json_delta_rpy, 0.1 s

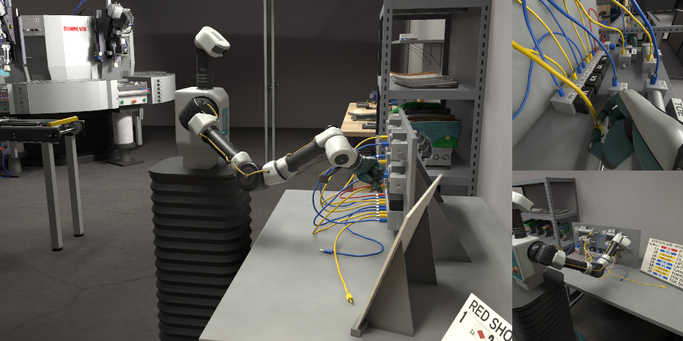R 677 -298 197, 75 1 -66, -1 100 0, 3, tips 18 34 106, 18 59 107, 6 45 63, -10 43 55, -22 42 51. Base. Camera 634 -2028 651, -21 95 -22, 98 21 -1

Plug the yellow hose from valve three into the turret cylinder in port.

{"arm": {"position": {"x": 2.1, "y": 0.1, "z": 0.0}, "grip": 0.00}}
